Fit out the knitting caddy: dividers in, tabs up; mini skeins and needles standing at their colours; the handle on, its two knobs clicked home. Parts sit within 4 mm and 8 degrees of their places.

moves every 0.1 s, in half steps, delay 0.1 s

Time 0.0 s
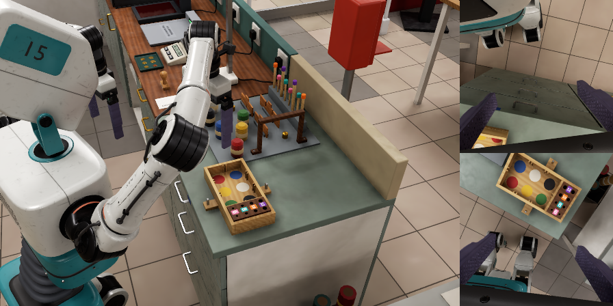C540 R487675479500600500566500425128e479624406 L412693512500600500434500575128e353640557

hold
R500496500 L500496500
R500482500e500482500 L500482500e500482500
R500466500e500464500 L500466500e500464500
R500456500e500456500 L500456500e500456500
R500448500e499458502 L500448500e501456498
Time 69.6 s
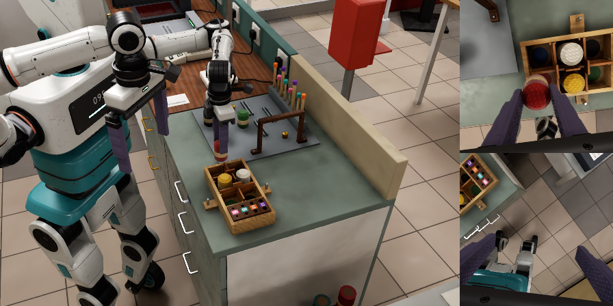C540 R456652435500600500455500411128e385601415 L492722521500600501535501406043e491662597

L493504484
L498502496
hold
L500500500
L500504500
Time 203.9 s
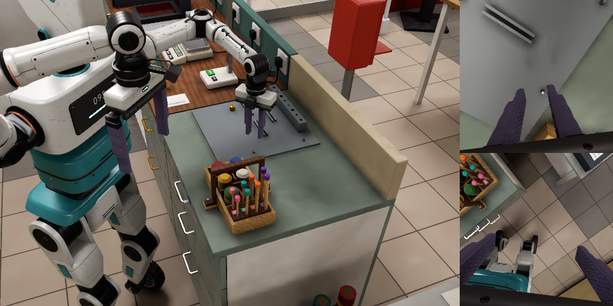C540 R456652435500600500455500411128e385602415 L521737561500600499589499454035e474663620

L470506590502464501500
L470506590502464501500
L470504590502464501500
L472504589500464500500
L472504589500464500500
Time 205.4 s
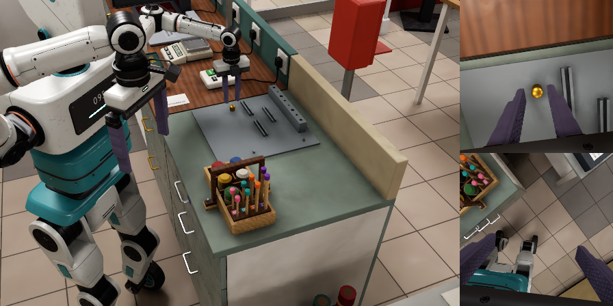C540 R456652435500600500455500411128e385602415 L502743620500600500594500535035e430668642

L500500500
L500512500
L501538498
L501546498
L500532500
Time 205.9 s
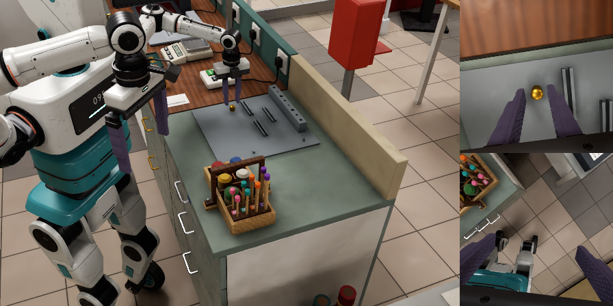C540 R456652435500600500455500411128e385602415 L502747620500600500594500534035e431668641

L500516500500500500500
hold
hold
L500500500500500500465
hold
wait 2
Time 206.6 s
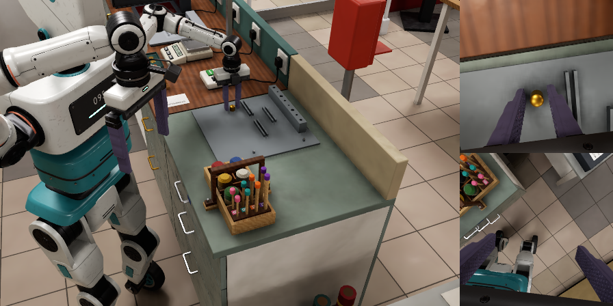C540 R456652435500600500455500411128e385602415 L502752620500600500594500534035e432667641

hold
hold
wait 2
L500486500
L500472494500498500500
L495464478500492500500
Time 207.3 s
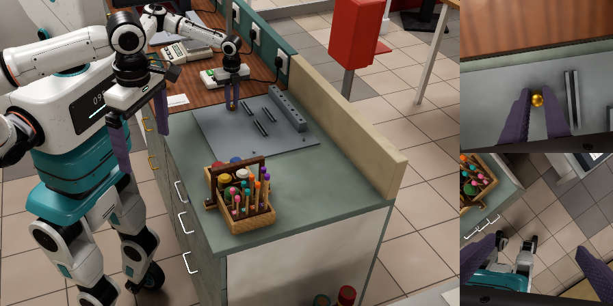C540 R456652435500600500455500411128e385602415 L502750620500600500594500534019e432667641

L490462460500484500500e501506498
L484472436499476502500e507510498
L479486417499470502500
L475492405500466500500
L474492401500464500500
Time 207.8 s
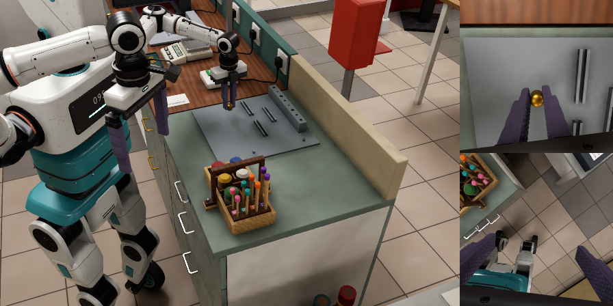C540 R456652435500600500455500411128e385601415 L499743606500600500586500551019e433668641

L472492403499462502500
L472492403499462502500
L472494403497462500500
L472494403497462500500
L471492402499462502500
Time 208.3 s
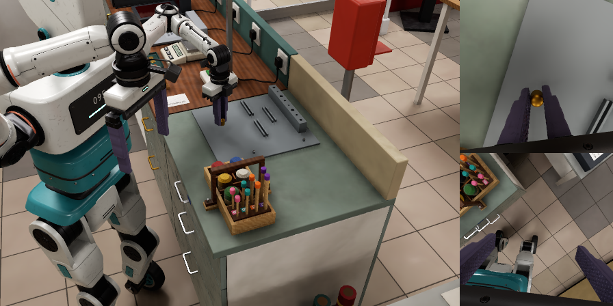C540 R456652435500600500455500411128e385601415 L491741579500600501563499577019e446666638

L471490402499462502500
L472492403499462502500
Re498500499 L472492403499462502500e589484439
L472492403498462499500e588480428
L475492403498462499500e584482414
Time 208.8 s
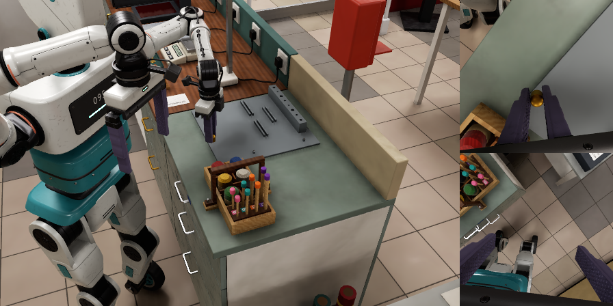C540 R456652435500600500455500411128e385601415 L483738552499600501532499595019e469663625

L474494401499462502500e579486407
L477494401499462502500e570486402
L479496401497464500500e559490397
L482500401497464500500e548494391
L485502400497462500500e537496389
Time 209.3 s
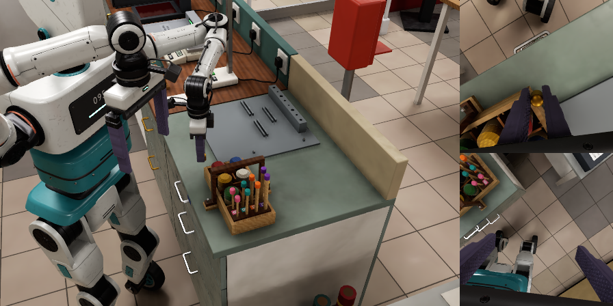C540 R456652435500600500455500411128e385601415 L476737525500600501497499600019e491659597

L492504404498464499500
L502504418498470499500
L507504433497476500500
L516510448497486500500
L521512457
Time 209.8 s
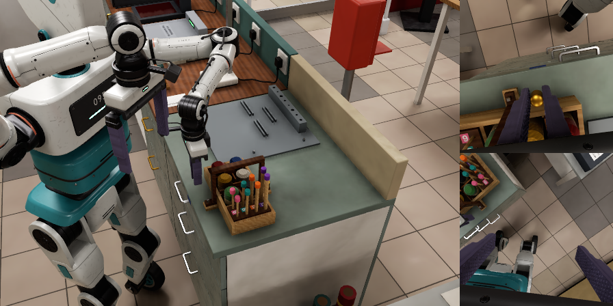C540 R456652435500600500455500411128e385602415 L475738500500600500467500594019e497659571

L524512463
L523512467
L518510476
L513506485
L508502494
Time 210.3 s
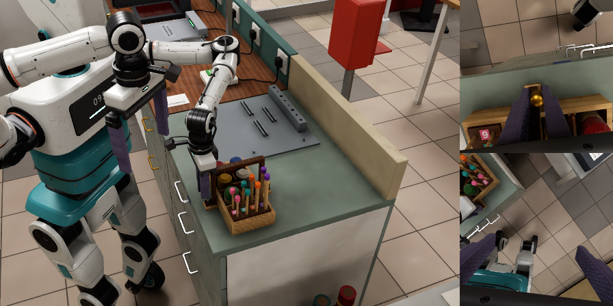C540 R456652435500600500455500411128e385602415 L481741491500600500465500594019e498661563

hold
hold
L500500500
hold
L500508500501500498500
L497514500503500497500
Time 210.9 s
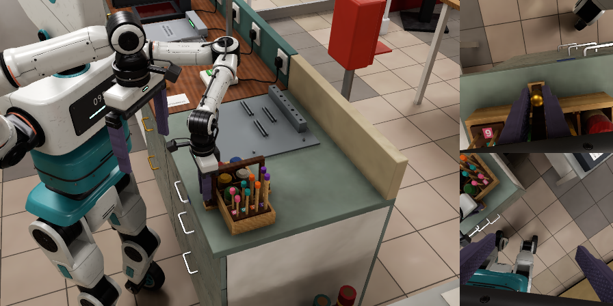C540 R456652435500600500455500411128e385602415 L482741490500600500466500594019e498662562

L497516500
L500516500
L500516500
L500516500
L500516500
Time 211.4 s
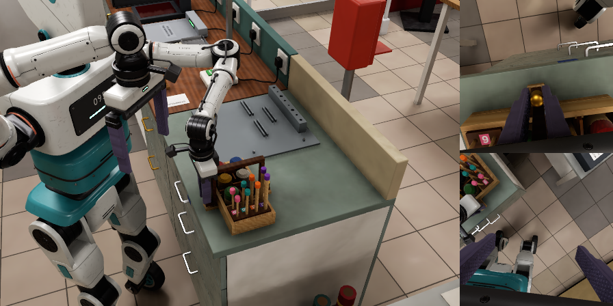C540 R456652435500600500455500411128e385602415 L482746490501600501466500594019e498664561

L500514500
L499518502e500502500
L499524502
L499524502
hold
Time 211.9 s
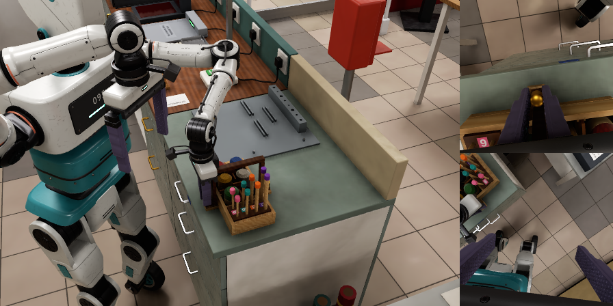C540 R455652435500600500455500411128e385602415 L482747490502600500465501594019e498664560

L499514502
L499504502
hold
L497502500
hold
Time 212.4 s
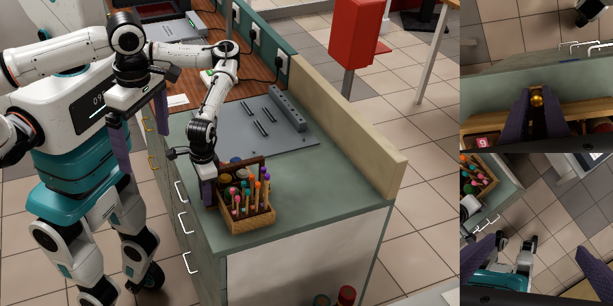C540 R456652435500600500455500411128e385602415 L482748490502600500465500594019e498664561

hold
L497500500502500501509
hold
L497498500
hold
L497496500499500502509
L497494500499500502509
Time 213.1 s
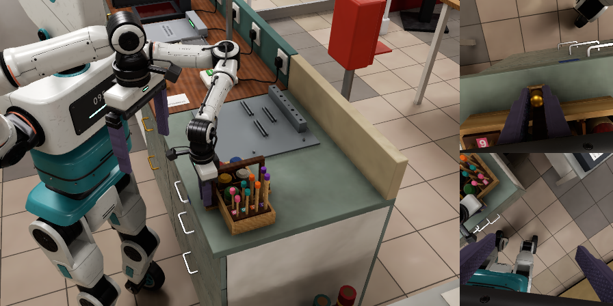C540 R456652435500600500455500411128e385602415 L482748490501600501465500594020e498664560

L497492500500500500509
L499492502500500500509
L499490502500500500509
hold
L500494500
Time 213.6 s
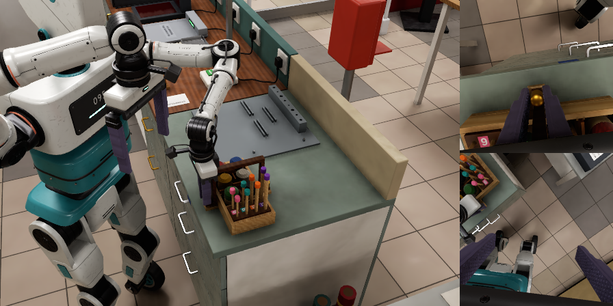C540 R456652435500600500455500411128e385602415 L482746490501600500466500594021e498664561

hold
hold
hold
hold
L500498500500500500510
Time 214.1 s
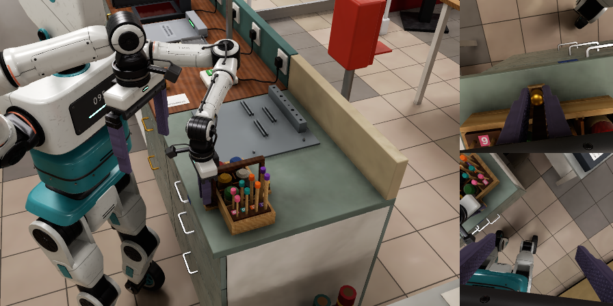C540 R456652435500600500455500411128e385602415 L482746490501600500465500594020e498663561

L500498500500500500508
hold
hold
hold
hold
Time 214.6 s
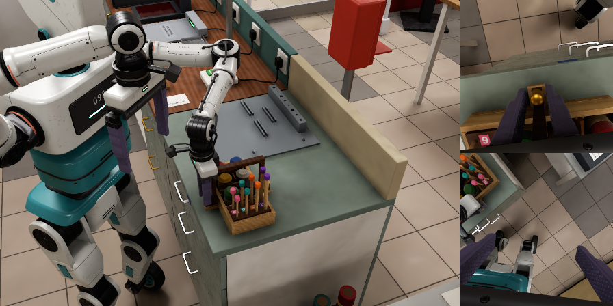C540 R456652435500600500455500411128e385602415 L482746490501600500465500594028e498663561

L500498500
L500484500
L497464503
L491444511
L485430521
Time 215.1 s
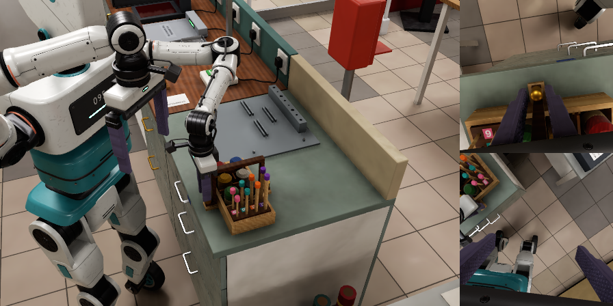C540 R456652435500600500455500411128e385602415 L481740490501600500466500594028e498661562

L477416530e495452525
L472408536e492446530
L469408537
L470408535502500501540
L472408536502500501540
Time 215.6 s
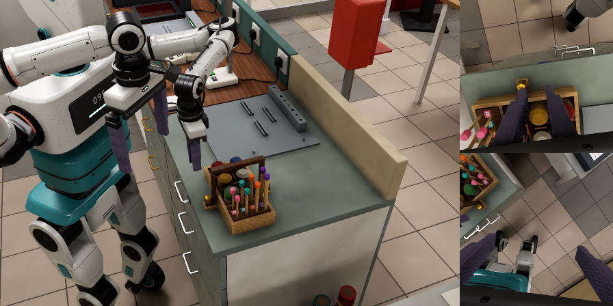C540 R456652435500600500455500411128e385601415 L474716499501600500466501594028e496649570

L472410536502500501540
L473418532502500501540
L478430526502500501524
L484450518
L490470512
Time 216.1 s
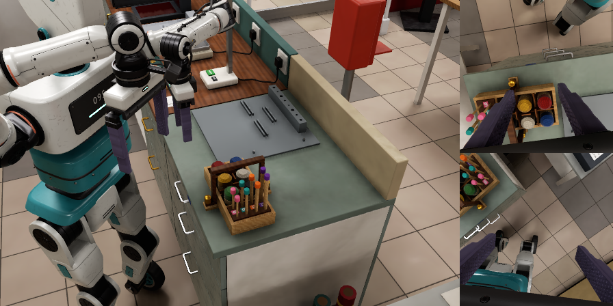C540 R456652435500600500455500411128e385601415 L467694508501600500466500594078e493639577

L495486506
hold
L501500498
hold
hold
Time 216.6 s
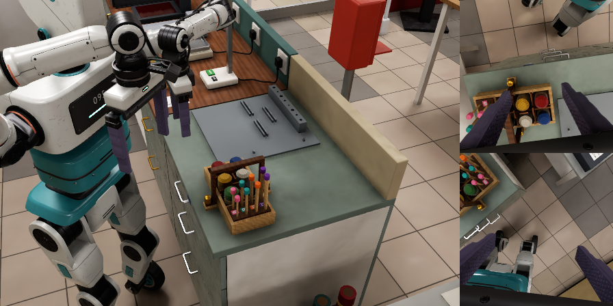C540 R456652435500600500455500411128e385601415 L466691509501600500465500594080e492637577

hold
hold
hold
hold
hold
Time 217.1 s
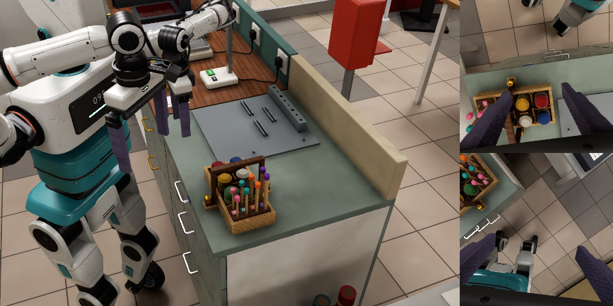C540 R456652435500600500455500411128e385601415 L466691509501600501465500594080e492637577

hold
hold
hold
hold
hold
